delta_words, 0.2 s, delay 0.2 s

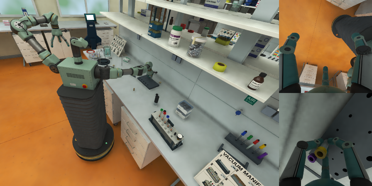R 260 950 1483, 28 92 27, -70 39 -60, 13, tips 0 -14 145, 13 7 146, -13 7 146. L -754 537 1302, 0 100 0, 100 0 -8, 142, tips 0 82 147, 71 -41 147, -71 -41 147. Base. Camera 1903, 7 64 76, 99 -11 0

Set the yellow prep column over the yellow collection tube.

R right 2 up 58 near 9 cw 1 close 13t500506497i489494494m511495494 L right 0 tipaway 0 B500500500
